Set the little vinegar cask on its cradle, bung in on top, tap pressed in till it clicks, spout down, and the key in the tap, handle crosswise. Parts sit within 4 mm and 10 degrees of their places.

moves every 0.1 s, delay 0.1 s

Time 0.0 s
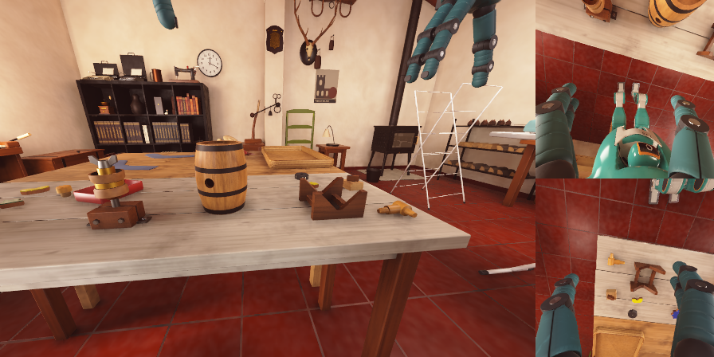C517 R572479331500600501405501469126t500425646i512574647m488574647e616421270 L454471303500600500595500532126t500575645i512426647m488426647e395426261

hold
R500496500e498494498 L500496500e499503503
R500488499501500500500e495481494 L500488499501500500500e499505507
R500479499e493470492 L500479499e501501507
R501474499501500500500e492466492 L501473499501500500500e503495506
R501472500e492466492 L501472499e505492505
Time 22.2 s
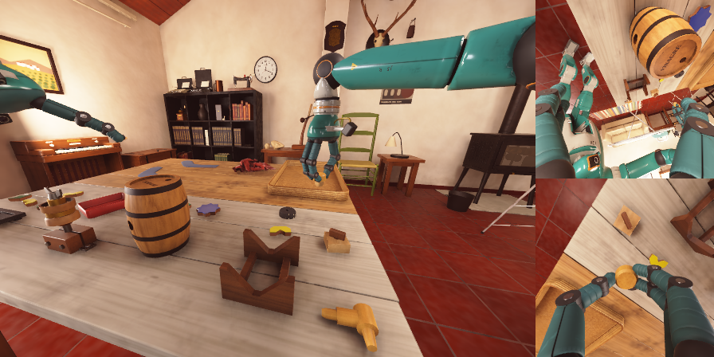C517 R534529364501600502413502450021t500481644i512519646m488520646e588477312 L416514323559581501533474591126t500586639i512416640m488416640e380471248

L485522513496486489500
L487521512496485489500
L489521512496485489500
L491520511496486489500
L494520511496486488500
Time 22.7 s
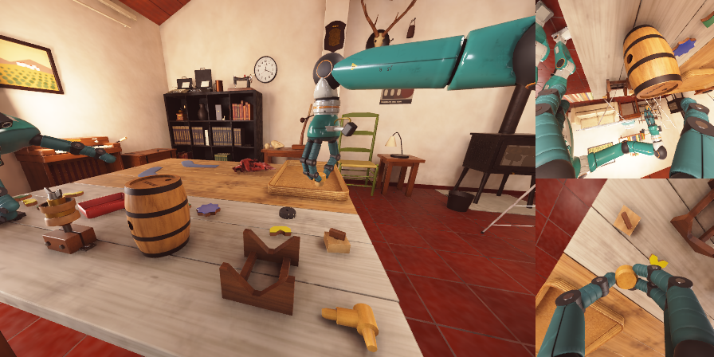C517 R534529364501600502413502450021t500481644i512519646m488520646e588477312 L409525330573567513502478597126t500586639i512416640m488416640e382481249

L496519511496486488500
L498518511496486489500
L502517511496486489500
L504516511496485489500
L507515510496485489500
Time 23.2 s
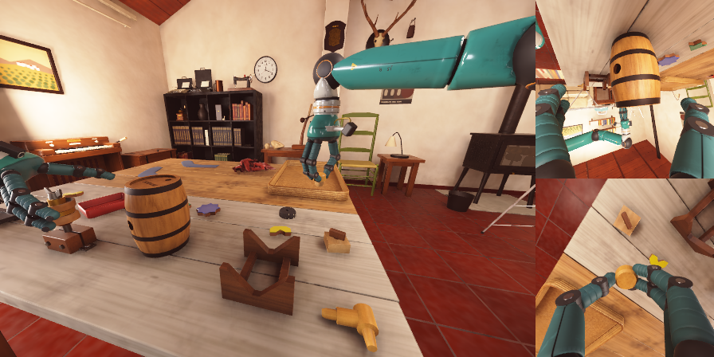C517 R534529364501600502413502450021t500481644i512519646m488520646e588477312 L408535336580552529473488596126t500586639i512416640m488416640e385491249

L510513509497486489500
L510510507497489491500
L508508505498492493500
L505503503499496496500
hold
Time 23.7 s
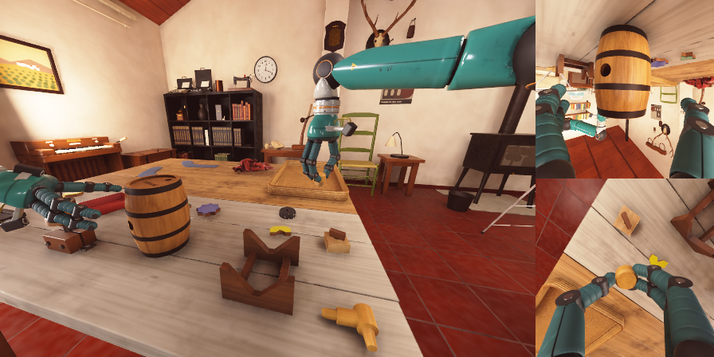C517 R534529364501600502413502450021t500481644i512519646m488520646e588477312 L412541340581541543453500588126t500586639i512416640m488416640e385498245

hold
hold
L509507504
L518513507500501501500
L523515509
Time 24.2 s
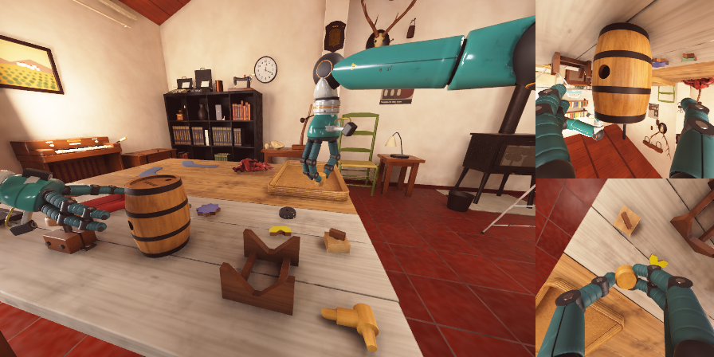C517 R534529364501600502413502450021t500481644i512519646m488520646e588477312 L415543341581541543453500588126t500586639i512416640m488416640e385498246

L523514510
L522513510500501500500
L521511510t500496503i500504503m500504503
L519509510t500495503i500505503m500505503
L516509509t500495503i500505503m500505503
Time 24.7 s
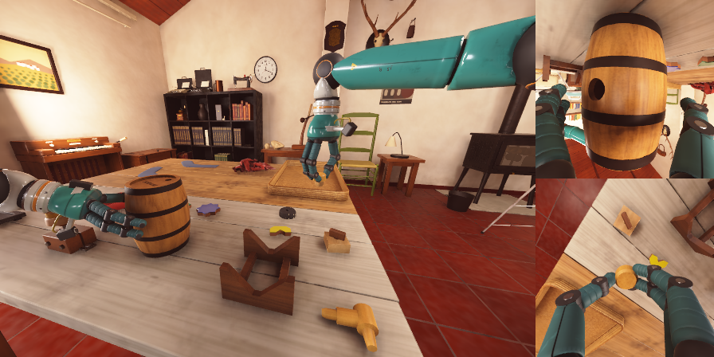C517 R534529364501600502413502450021t500481644i512519646m488520646e588477312 L427550347581541541455500589126t500584640i512417641m488417641e393502252

L510506505t500495503i500506503m500506503
Li500505503m500505503
L500500500t500497502i500505503m500505503
Lt500497502i500504502m500504502
Lt500496502i500505501m500505501
